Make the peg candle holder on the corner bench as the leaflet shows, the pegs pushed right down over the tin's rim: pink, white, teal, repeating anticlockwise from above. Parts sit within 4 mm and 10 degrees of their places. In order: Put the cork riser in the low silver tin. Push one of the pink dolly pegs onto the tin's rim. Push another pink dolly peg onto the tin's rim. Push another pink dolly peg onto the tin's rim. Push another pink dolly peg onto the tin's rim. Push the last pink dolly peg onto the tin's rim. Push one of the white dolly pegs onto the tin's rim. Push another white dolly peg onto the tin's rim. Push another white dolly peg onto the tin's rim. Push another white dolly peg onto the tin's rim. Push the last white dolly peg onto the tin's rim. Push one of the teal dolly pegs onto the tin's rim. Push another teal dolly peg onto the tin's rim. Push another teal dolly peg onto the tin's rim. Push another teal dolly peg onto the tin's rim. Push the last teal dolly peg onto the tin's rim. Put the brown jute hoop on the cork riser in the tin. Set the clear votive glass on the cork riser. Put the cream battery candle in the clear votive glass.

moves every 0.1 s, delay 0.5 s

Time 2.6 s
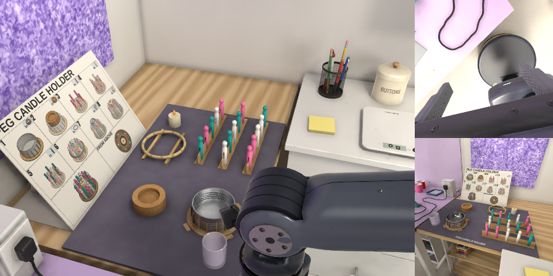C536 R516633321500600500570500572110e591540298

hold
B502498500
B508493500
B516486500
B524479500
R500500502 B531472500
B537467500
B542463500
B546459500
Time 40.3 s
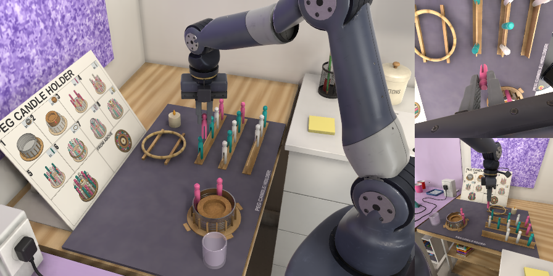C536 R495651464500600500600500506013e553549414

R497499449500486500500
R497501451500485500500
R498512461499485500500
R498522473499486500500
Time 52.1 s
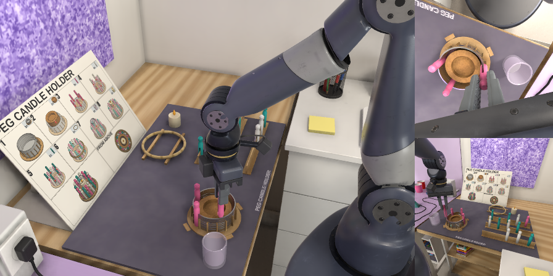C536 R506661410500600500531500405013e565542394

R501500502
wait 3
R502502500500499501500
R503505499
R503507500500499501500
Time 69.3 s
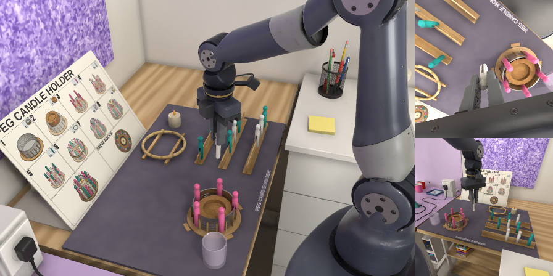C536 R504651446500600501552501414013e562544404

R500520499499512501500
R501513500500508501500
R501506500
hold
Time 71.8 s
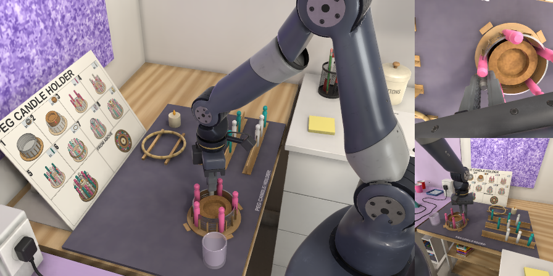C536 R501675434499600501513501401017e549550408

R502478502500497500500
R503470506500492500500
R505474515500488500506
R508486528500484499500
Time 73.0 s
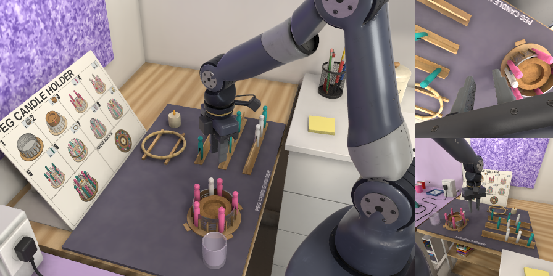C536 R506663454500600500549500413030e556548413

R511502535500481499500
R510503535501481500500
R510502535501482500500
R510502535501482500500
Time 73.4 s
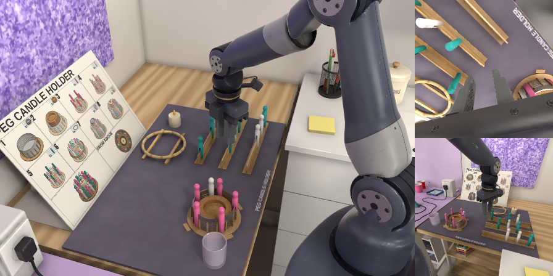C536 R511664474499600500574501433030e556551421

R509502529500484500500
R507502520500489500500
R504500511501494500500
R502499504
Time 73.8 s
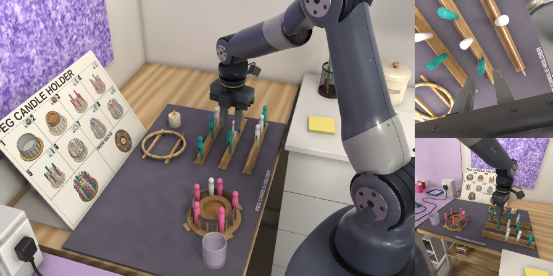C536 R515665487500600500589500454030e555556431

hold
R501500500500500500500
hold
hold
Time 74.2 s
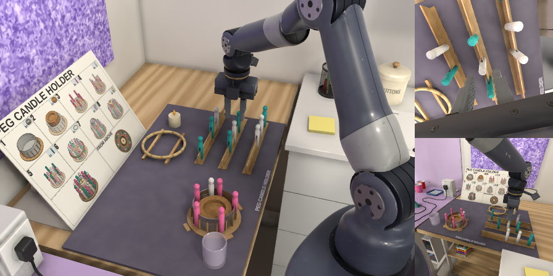C536 R517666497500600500595500470030e555559436

R500507499
R500515499
R500520499499500500500
R500520499
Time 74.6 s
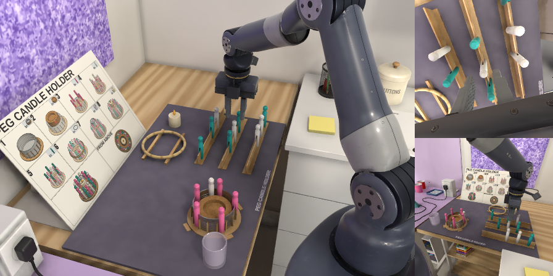C536 R518666497500600501596500470030e555559437

R501513500
R501505500
R501501499
R500500499
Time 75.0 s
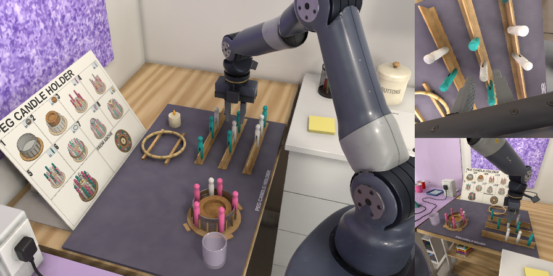C536 R517672497500600500596500470030e554562439

hold
R501499500500500500480
R501499500
hold
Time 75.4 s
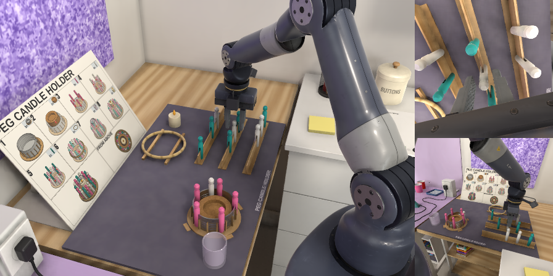C536 R518676497500600500596500470030e553563440

hold
hold
hold
R501498499500500500497
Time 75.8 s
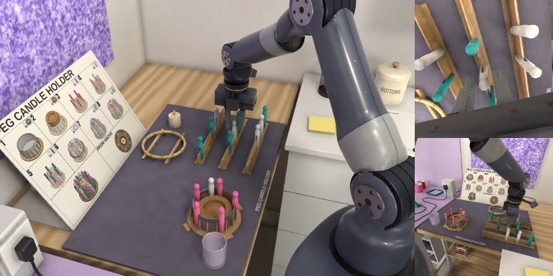C536 R517676497500600500596500470019e553563440

R501492499500500500497
R501482499500500500506
R501469499
R500459498
R498454494500499501500
R496456487
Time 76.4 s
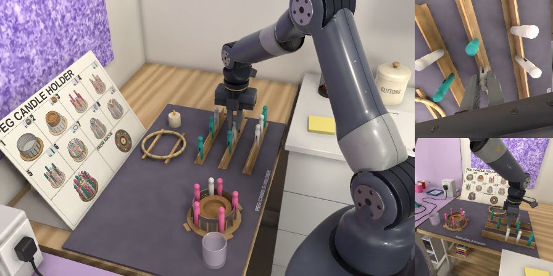C536 R517674497500600500596500470013e553563440

R490472471500498500500
R484490457
R481498451500498500500
R481500451
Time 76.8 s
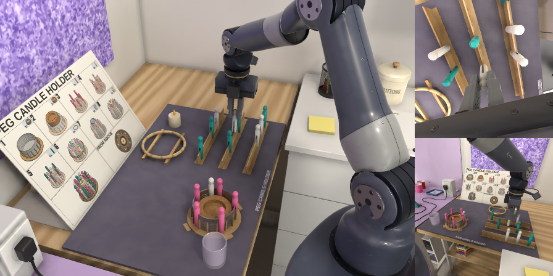C536 R517661497500600500596500471013e557557433

R482500450499499500500
R482500450499499500500
R481500450500498500500
R481500451
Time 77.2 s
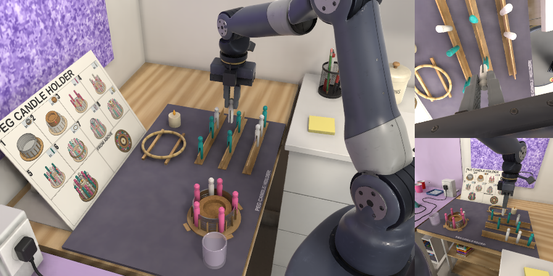C536 R511651480500600500596501473013e558550421

R482500451499498500500
R482499451
R481499452499499501500
R482501453500498501500
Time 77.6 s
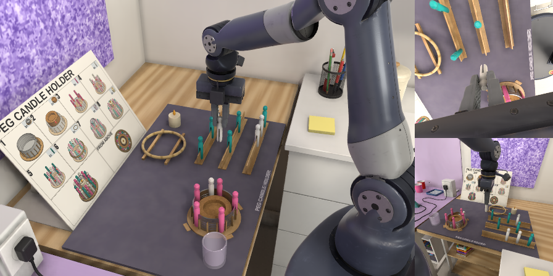C536 R504651461500600500597500475013e558547411

R486512461
R490522473499499500500
R495523487499499500500
R498519497
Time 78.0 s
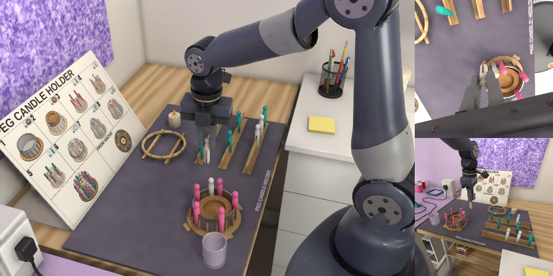C536 R496651439500600500597500477013e558545403

R501510501
R501503501
hold
hold
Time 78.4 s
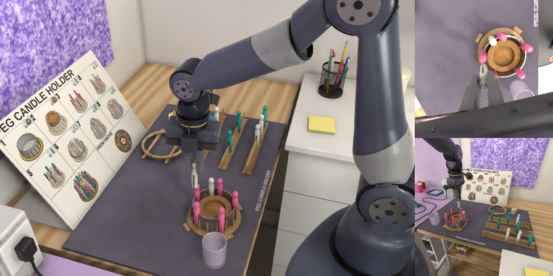C536 R490657424500600500598500479013e553546400

R501499500
R501500500
R501502500500499500500
R502505501499498500500
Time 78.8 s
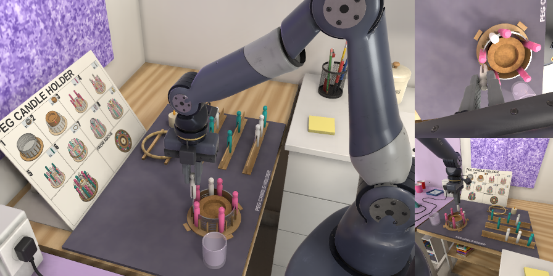C536 R490661424500600500598500480013e551547401

R502507501499498500500
R501509501
R501512500
R501516500
R501520500
R500521500
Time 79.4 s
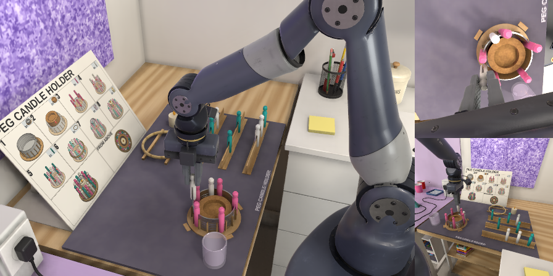C536 R490663424500600499598500481013e550548402

R501516500
R501509500
R501504501
hold
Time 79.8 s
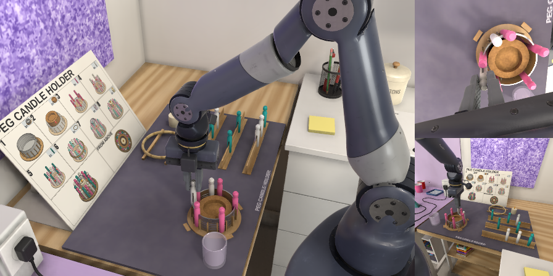C536 R490670424500600499598500482013e546550403

hold
R501502500500500500514
R501502500500500500511
hold
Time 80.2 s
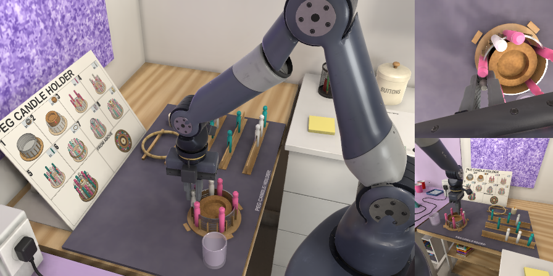C536 R490675424500600499598500482013e543551405

hold
R501495501
R501487501
R504477504
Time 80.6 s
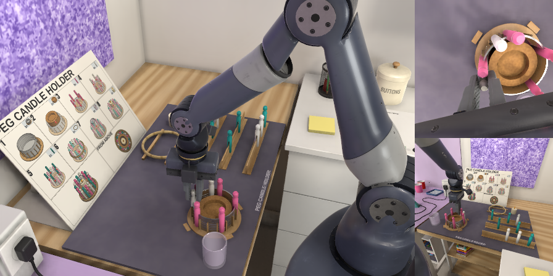C536 R490675424500600499598500482024e543552405

R509469512
R517473524500501500506
R525487536500502500500
R530498543501503500500
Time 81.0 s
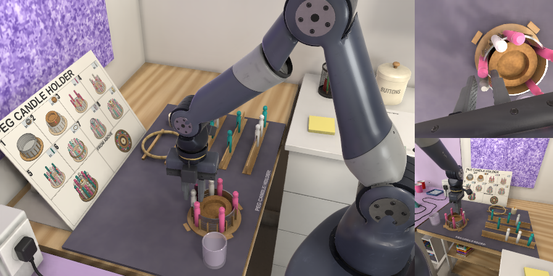C536 R490672424500600499598500482024e544551404

R532500546
R531500545501502500500
R531500546500502500500
R532501546500502500500
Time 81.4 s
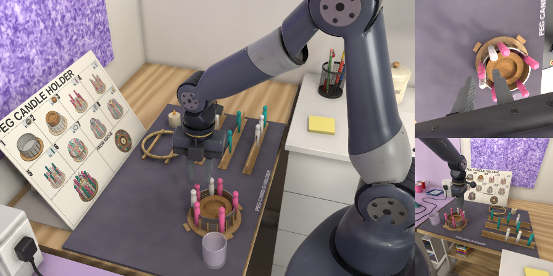C536 R497663434500600499598500480030e553547405

R532503546501502500500
R531503545501503499500
R531503545
R531503546501502500500
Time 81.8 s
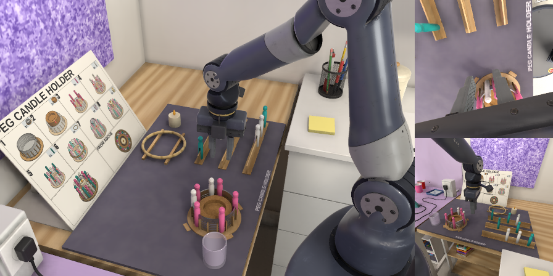C536 R510663454499600499597501477030e558547412

R530503544501503500500
R526503538
R518502526
R510501515500501500500
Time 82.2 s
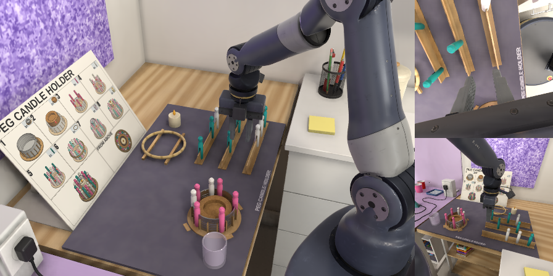C536 R523664474500600499597500474030e561550422

hold
hold
hold
hold
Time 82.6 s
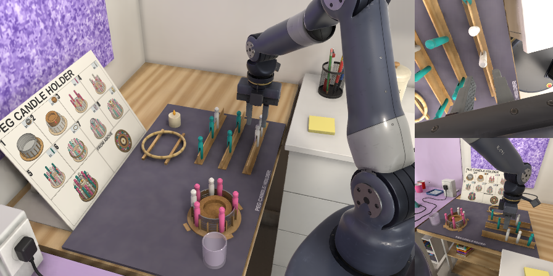C536 R534666491499600500596500471030e564553431

R500507500501500500500
R500516500501500499500
R501520500
R501519500
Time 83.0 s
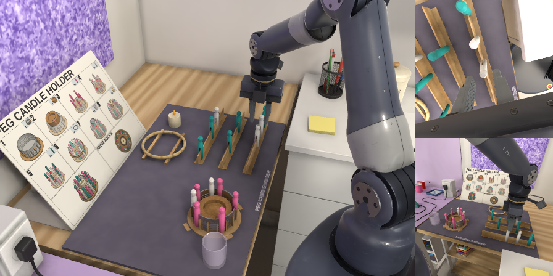C536 R534666492499600499596501471030e564554432

R501513499
R500506499
hold
R500500500
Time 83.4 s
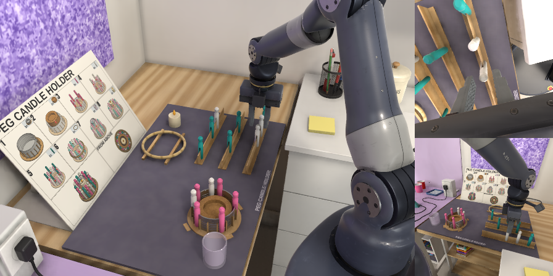C536 R534672492500600500596500471030e562556435

R500500500500500500480
hold
R501499500
hold
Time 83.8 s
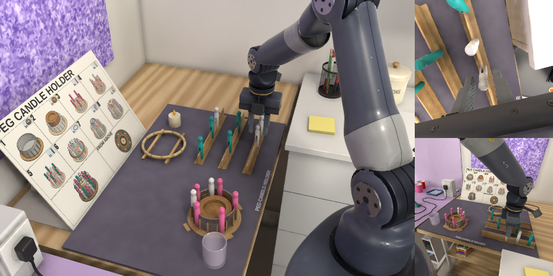C536 R534676492500600500596500471030e561557437

hold
hold
R500498499500500500497
R501491499500500500497
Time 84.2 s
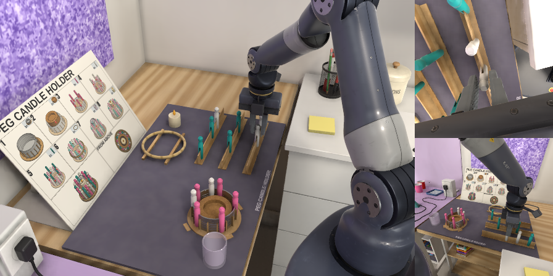C536 R534676492500600500596500471013e561557437

R501481499500500500506
R501468499500497500500
R500458499500493500500
R498455494500488500500
R495459487500484500500
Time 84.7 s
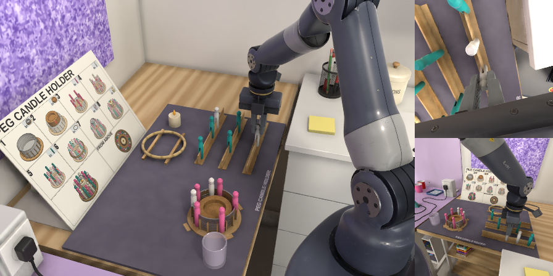C536 R534674492500600500596500471013e562557436

R487474472500482500500
R480491458500482500500
R477499452500482500500
R477500451499482500500
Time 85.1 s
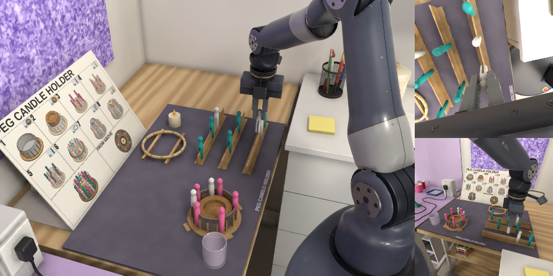C536 R534656491500600501599500484013e565551427

R477500450499482500500
R477500450499482500500
R477500451500482500500
R478500452500482500500
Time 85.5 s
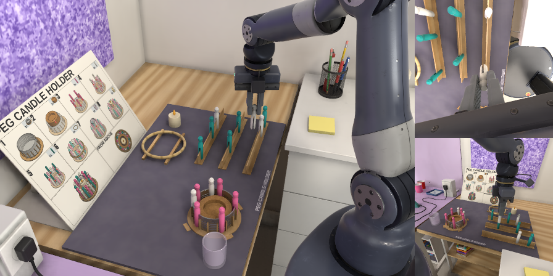C536 R526651475500600501600500508013e567546415

R478500452499481501500
R478500453499481501500
R477500453499482500500
R477500452499481500500
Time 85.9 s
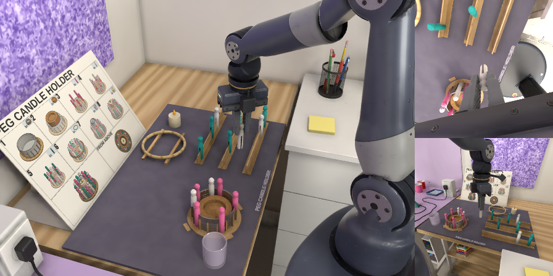C536 R516651454501600501594499534013e567543405

R477500453499481500500
R478502455499481500500
R482512464499482500500
R488522477499483500500
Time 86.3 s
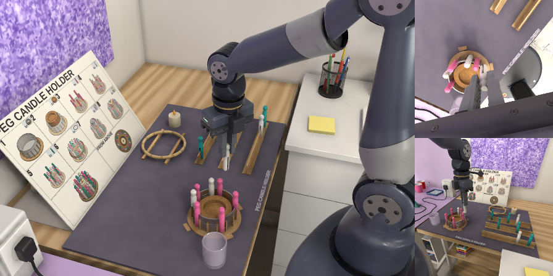C536 R507651433500600501580499559013e567542398

R494523489499487501500
R498519497500492501500
R501511500500496500500
hold
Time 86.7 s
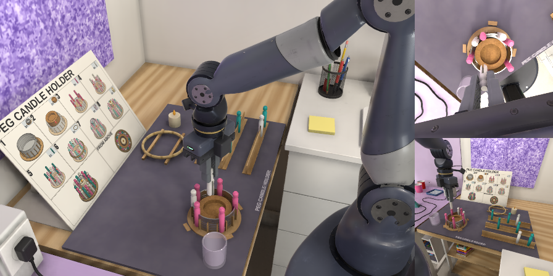C536 R497654412501600501558499581013e563543394

hold
hold
hold
hold
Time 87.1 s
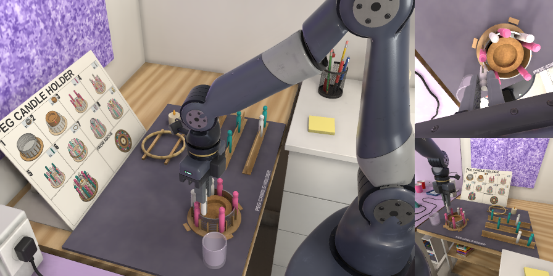C536 R496661411500600501549499587013e557544395

R500500501
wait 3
R501502500500499501500
R501505501500498501500
R501507501
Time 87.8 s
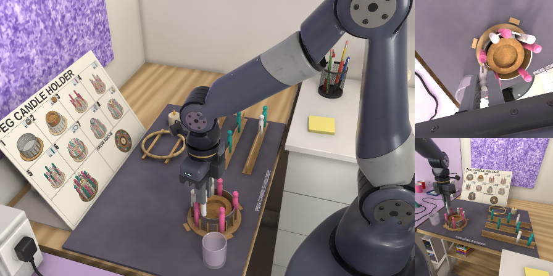C536 R496661411500600501549499587013e557544395

R500509500
R501512500
R501516500
R501519500
R500520500
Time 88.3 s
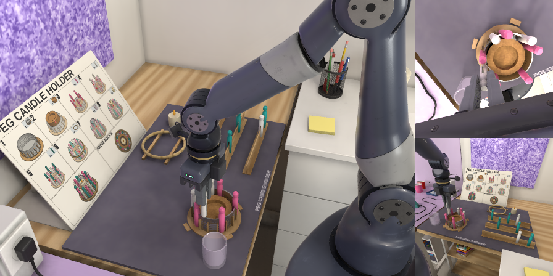C536 R496663411500600500547500588013e556545396

R500516501
R501509501
R501504500
hold
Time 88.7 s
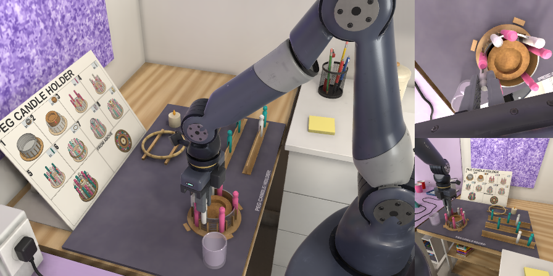C536 R496670411500600500547500588013e551547397

hold
R501502500500500500514
R501502500500500500511
hold
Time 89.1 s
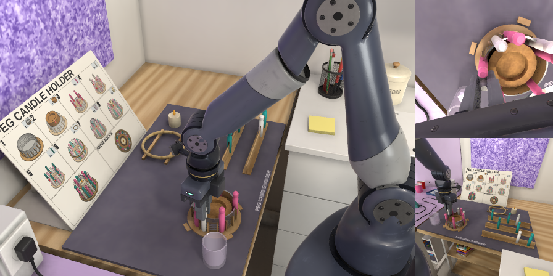C536 R496675411499600501547500588013e547548398

hold
R501495500
R501487500
R502478503500503501500
R505470507500507500500
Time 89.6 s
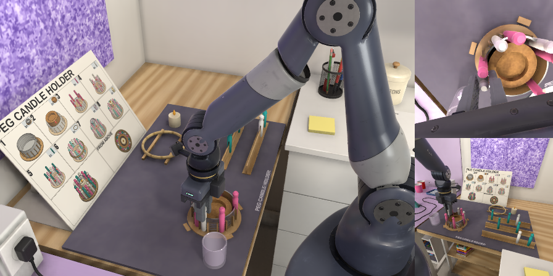C536 R496675411500600501547500588024e547549398

R510473518500512500506
R516486533500515500500
R521497543500517500500
R522500546500518500500
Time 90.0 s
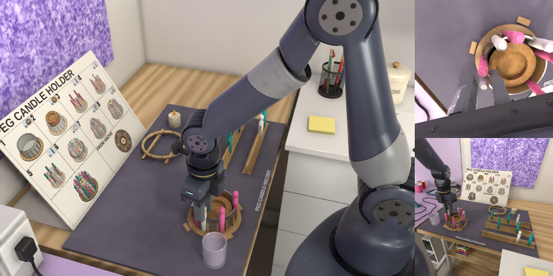C536 R496672411499600501548500588024e551547397

R523500547500519500500
R523500547500519500500
R523500547500519499500
R522500547500518499500
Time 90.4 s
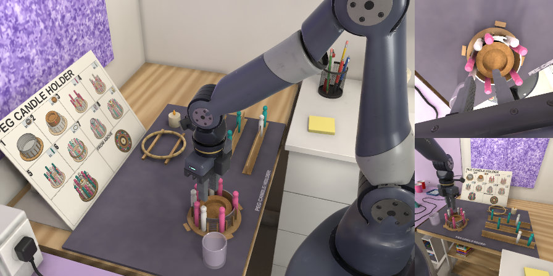C536 R501663421499600501563500577030e559544400

R522500547500518500500
R521501546501518500500
R521501545501519499500
R521502543500518499500
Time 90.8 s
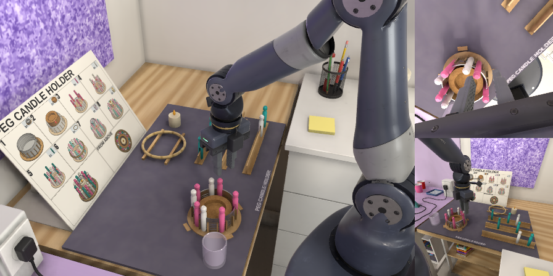C536 R511663444499600500584501554030e561545407

R520502543500518500500
R520502543501519500500
R520502543501518500500
R521502543500518500500
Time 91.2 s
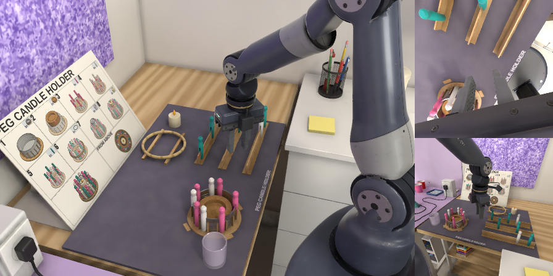C536 R519663462499600500595501532030e561547416

R521502542500518500500
R519502540501517500500
R516502534501515500500
R512501524500511500500
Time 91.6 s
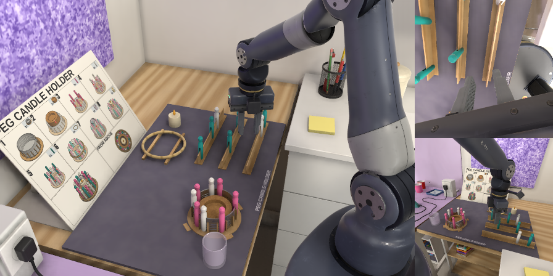C536 R528664481499600500600501504030e563551427

R507500514500506499500
hold
R501499500501500500500
hold
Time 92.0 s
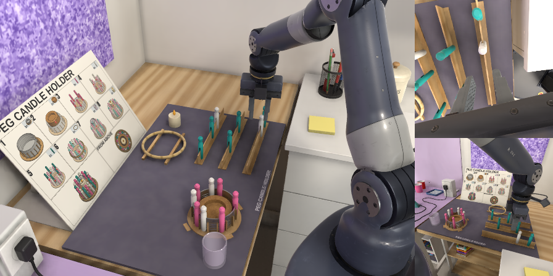C536 R536666500499600500598501478030e564557437

hold
R500508499
R499516498
R499520498
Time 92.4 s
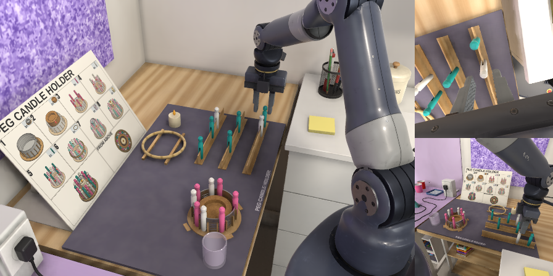C536 R538666505500600500596500470030e565558439

R500519499
R501513500
R501507500
hold
